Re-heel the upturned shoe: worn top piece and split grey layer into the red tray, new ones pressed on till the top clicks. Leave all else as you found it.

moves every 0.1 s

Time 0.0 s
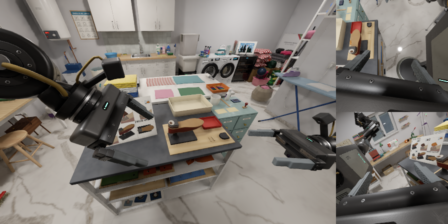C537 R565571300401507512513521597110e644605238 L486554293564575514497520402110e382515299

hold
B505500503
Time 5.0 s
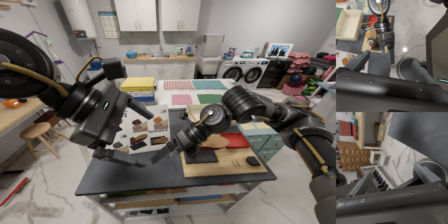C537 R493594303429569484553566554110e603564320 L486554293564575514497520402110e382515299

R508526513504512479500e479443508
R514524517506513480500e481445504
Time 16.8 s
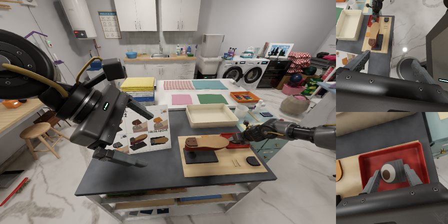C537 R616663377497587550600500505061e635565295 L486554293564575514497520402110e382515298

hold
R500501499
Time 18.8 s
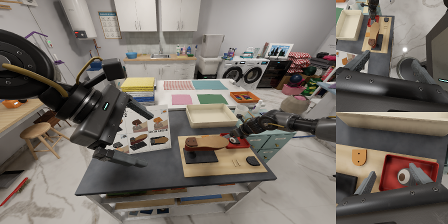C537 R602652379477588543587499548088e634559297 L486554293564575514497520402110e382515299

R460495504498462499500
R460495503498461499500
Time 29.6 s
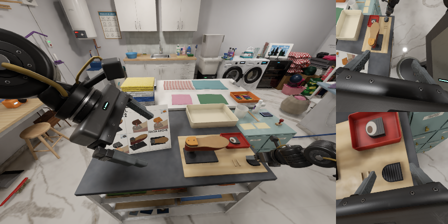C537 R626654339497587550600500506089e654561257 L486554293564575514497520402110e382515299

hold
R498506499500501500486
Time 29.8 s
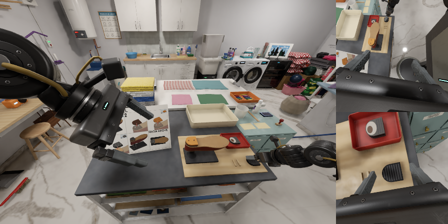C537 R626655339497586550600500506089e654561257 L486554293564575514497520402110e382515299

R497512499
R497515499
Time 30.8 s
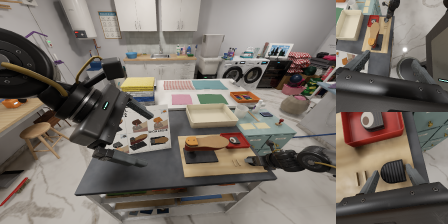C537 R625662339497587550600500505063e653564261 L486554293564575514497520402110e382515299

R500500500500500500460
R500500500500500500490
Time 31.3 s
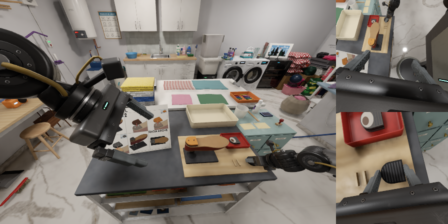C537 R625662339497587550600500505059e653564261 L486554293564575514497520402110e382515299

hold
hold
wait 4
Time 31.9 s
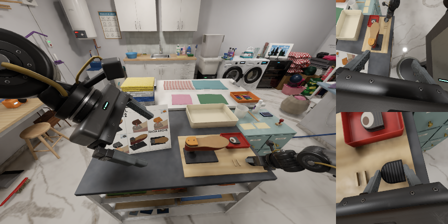C537 R625662339497586550600500505059e653564261 L486554293564575514497520402110e382515299

R494486498
R486471496
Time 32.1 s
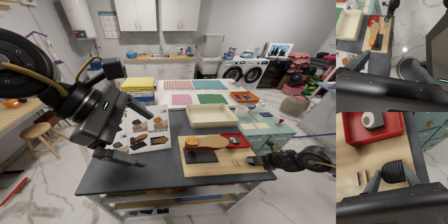C537 R624660339497586550600500505059e653563260 L486554293564575514497520402110e382515298

R476462494
R466458492
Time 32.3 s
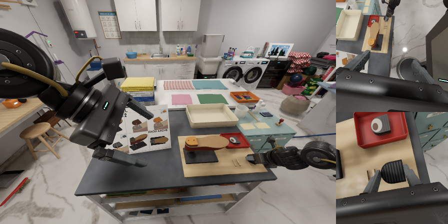C537 R619653338497586550600500505059e654562258 L486554293564575514497520402110e382515299

R461457491
R460458491
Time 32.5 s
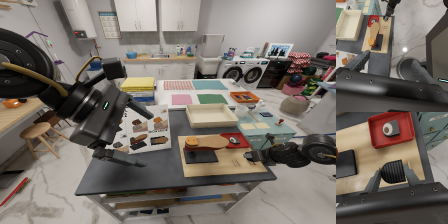C537 R612643336497586551600500505059e654560259 L486554293564575514497520402110e382515299

R460458491
R460457491
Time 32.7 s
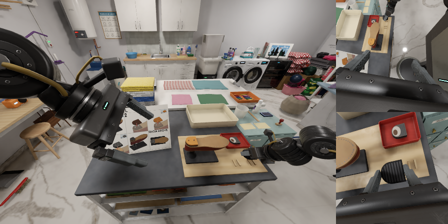C537 R603635334497586551600500505059e653557263 L486554293564575514497520402110e382515299

R459460492
R456466494e476469549
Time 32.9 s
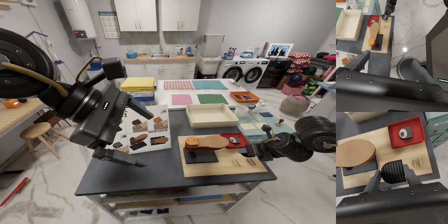C537 R595626332497586551600501505059e650553270 L486554293564575514497520402110e382515299

R450478500e464464561
R446490506e452462567
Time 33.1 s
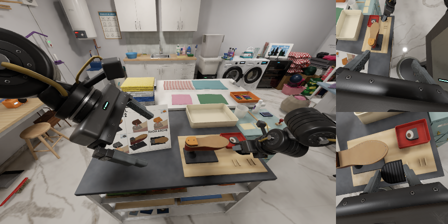C537 R585621332497586551600500505059e643546282 L486554293564575514497520402110e382515299

R442497510e438460569
R442499511e431465562
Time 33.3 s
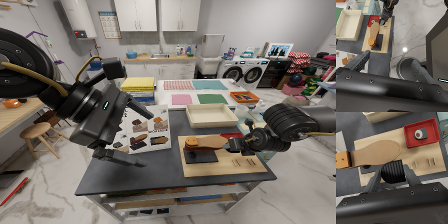C537 R573620334497586550600500505059e631538297 L486554293564575514497520402110e382515299

R442500510e429475553
R443499510e428482543
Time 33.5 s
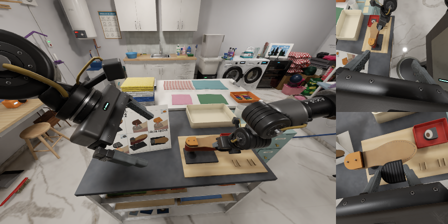C537 R561620336498587550600500505059e616532308 L486554293564575514497520402110e383515298

R442499510e425479534
R443500510e428481525
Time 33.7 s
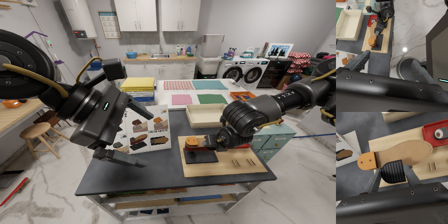C537 R549620339498587550600500505059e600528316 L486554293564575514497520402110e382515299

R449500509e440489517
R456499507e453495511
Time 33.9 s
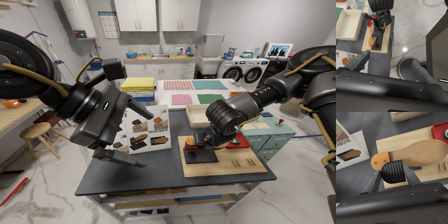C537 R538620341498587550600500505059e587525320 L486554293564575514497520402110e383515299

R474499504
hold
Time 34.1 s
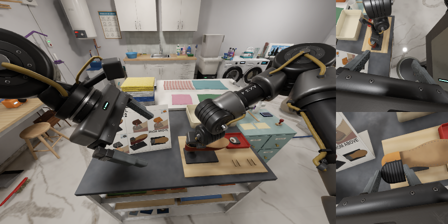C537 R531620342498587550600500505059e580524322 L486554293565575514497520402110e383515298

R501500500
hold
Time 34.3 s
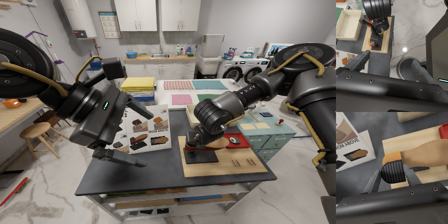C537 R531620342497587550600500505059e580524322 L486554293564575514497520402110e382515299

hold
R499501508
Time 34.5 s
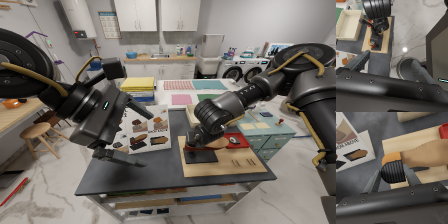C537 R531620342497587550600500505059e580525322 L486554293564575514497520402110e382515299

R499503516
R500506519500499500500
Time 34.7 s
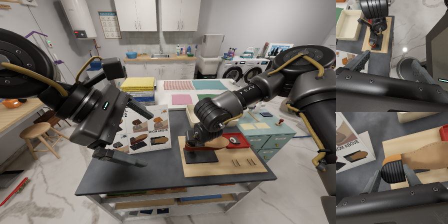C537 R531621346498587550600500505059e582526322 L486554293565575514497520402110e383515299

R501507517
R501507511
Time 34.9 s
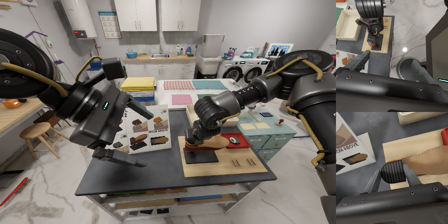C537 R531622349497587550600500506059e583528322 L486554293564575514497520402110e382515298

R500507504
R499507500
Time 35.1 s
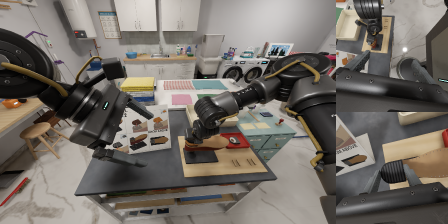C537 R531624350497587550600500506060e583530323 L486554293564575514497520402110e382515298

R499507499
hold
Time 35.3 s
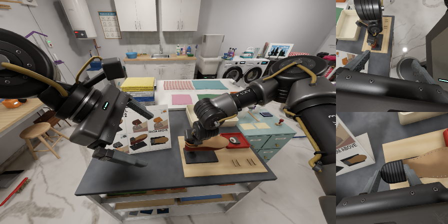C537 R531625350497586550600500506060e584531324 L486554293565575514497520402110e383515299

hold
R501501499
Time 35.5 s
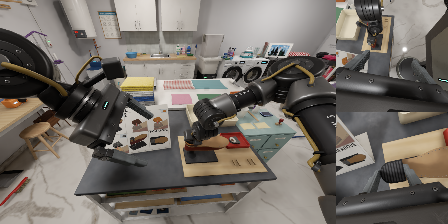C537 R531626350497586550600500506061e583532323 L486554293564575514497520402110e382515298

hold
hold
R501504500
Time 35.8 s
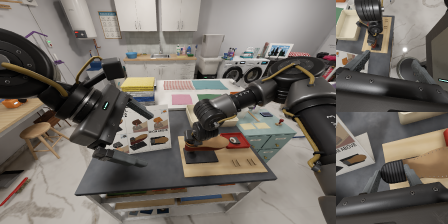C537 R531626350497586550600500506061e583532324 L486554293565575514497520402110e382515299

R501508500
R501511500
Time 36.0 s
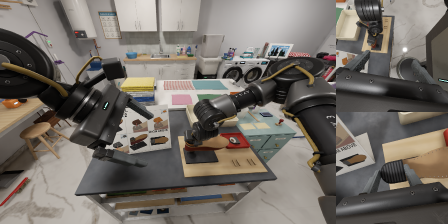C537 R531626351497586551600500506061e583532324 L486554293565575514497520402110e382515299

R501514500
R501514499
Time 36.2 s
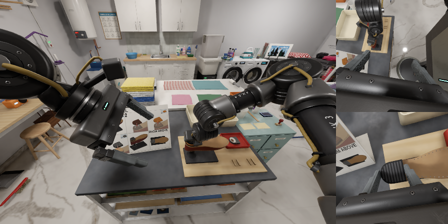C537 R531626351497585552600500506061e583533325 L486554293565575514497520402110e383515299

R501514499
hold
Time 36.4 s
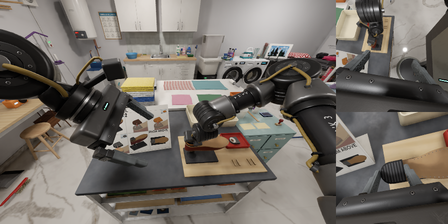C537 R531626351497585553600500506061e583533325 L486554293565575514497520402110e383515300

hold
R501509499
R501505499
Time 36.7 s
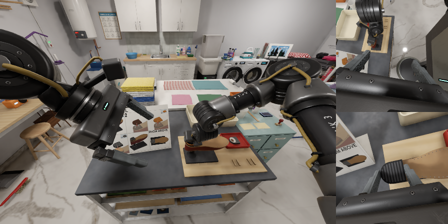C537 R531626351497585552600500506061e583533325 L486554293565575514497520402110e383515299

R501501499
R501497499
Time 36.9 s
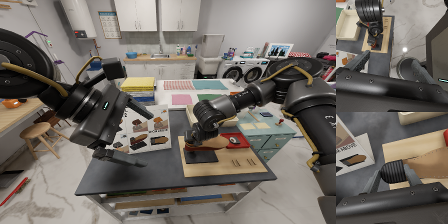C537 R531626350497586551600500506061e583532324 L486554293564575514497520402110e382515298

R501496499
hold
